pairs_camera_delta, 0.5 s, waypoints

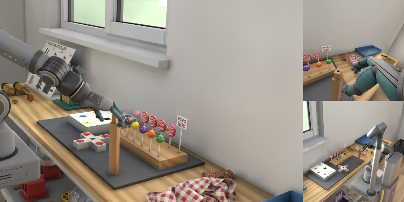R -119 55 1083, 19 68 71, 92 14 -37, 46, tips 13 10 104, 18 69 105, 3 69 105. Base. Camera 546, 5 -96 -26

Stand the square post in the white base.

position x=+8 y=+26 z=+44 rotation rx=-0.7 ry=-4.6 rz=-0.3 grip=+1 thumb thumb_x=+0 thumb_y=-1 thumb_z=+0 index index_x=+0 index_y=+0 index_z=+0 middle middle_x=+0 middle_y=+0 middle_z=+0 | base forward=+0 left=+0 turn_left=+0.0
